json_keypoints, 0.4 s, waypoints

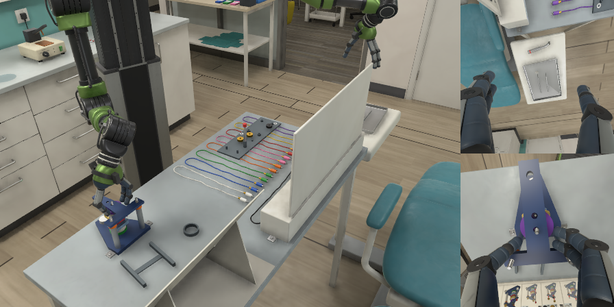R 520 -319 122, 1 1 -100, -35 94 1, 48, tips 0 -33 145, 12 33 146, -12 32 146. L 472 758 314, -1 0 -100, -99 -10 1, 126, tips 0 75 145, 12 -74 147, -12 -74 147. Base. Camera 1492 -518 909, -71 44 -55, 55 83 -3
{"right": {"points": [519.5, -320.4, 242.0, 532.2, -351.2, 121.8, 508.2, -287.3, 122.3], "thumb": [0.0, -32.9, 144.9], "index": [11.5, 33.5, 146.5], "middle": [-11.5, 31.5, 146.1]}, "left": {"points": [472.7, 758.3, 434.3, 399.3, 750.2, 314.8, 544.6, 765.3, 313.8], "thumb": [0.0, 75.2, 145.4], "index": [11.5, -74.1, 146.5], "middle": [-11.5, -74.1, 146.5]}, "base": [0.0, 0.0, 0.000]}

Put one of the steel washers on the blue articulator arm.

{"right": {"points": [519.8, -320.4, 331.7, 532.5, -351.3, 211.5, 508.5, -287.3, 212.0], "thumb": [0.0, -33.1, 144.9], "index": [11.5, 32.7, 146.4], "middle": [-11.5, 31.4, 146.1]}, "left": {"points": [472.6, 758.8, 524.5, 399.2, 750.7, 405.0, 544.5, 765.8, 404.0]}, "base": [0.1, 0.0, 0.000]}
